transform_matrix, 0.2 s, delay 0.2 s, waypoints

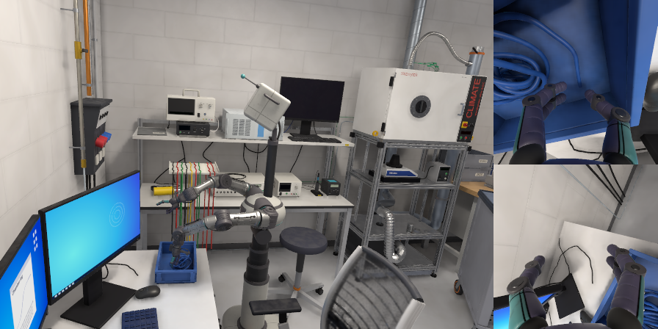R 547 -31 1030, 79 -25 -56, -61 -40 -69, 70, tips 0 -41 96, 8 40 97, -8 40 97. L 485 170 810, 15 -1 -99, 44 90 5, 20, tips 0 16 96, 8 -15 97, -8 -15 97. Camera 500 1701 1756, -21 -94 -26, -98 20 8
right matrix: 0.047 -0.608 0.792 0.547 -0.883 -0.396 -0.252 -0.031 0.467 -0.688 -0.556 1.030; gripper: 0.070; thumb: 0.000 -0.041 0.096; index: 0.008 0.040 0.097; middle: -0.008 0.040 0.097
left matrix: -0.885 0.443 0.147 0.485 0.446 0.895 -0.013 0.170 -0.138 0.055 -0.989 0.810; gripper: 0.020; thumb: 0.000 0.016 0.096; index: 0.008 -0.015 0.097; middle: -0.008 -0.015 0.097

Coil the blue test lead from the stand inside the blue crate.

right matrix: 0.050 -0.612 0.789 0.547 -0.886 -0.392 -0.248 -0.032 0.462 -0.687 -0.561 1.030
left matrix: -0.965 0.230 0.124 0.484 0.232 0.973 -0.001 0.177 -0.121 0.028 -0.992 0.776; middle: -0.008 -0.016 0.097
